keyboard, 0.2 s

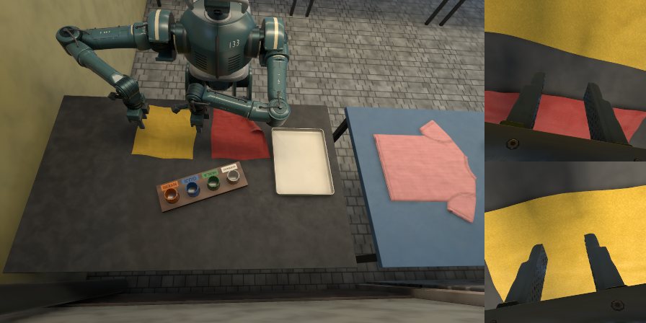R -348 926 589, -1 100 -1, 1 1 100, 40. L -107 930 584, 0 100 0, 6 0 100, 41. Base. Camera 1796, 7 91 41, 100 -8 0

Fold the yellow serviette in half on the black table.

R> a7 f7 w6 e2 L> a5 f2
